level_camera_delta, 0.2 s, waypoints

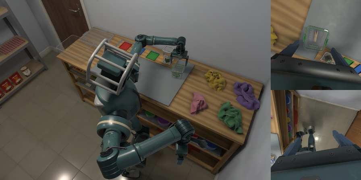R 131 886 337, 0 100 0, -14 0 -99, 110. L 260 1100 1140, 0 100 0, -94 0 35, 108. Base. Camera 1254, -7 78 62, 100 9 0

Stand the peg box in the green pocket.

R500500500 L500507499500500500500 B500500500
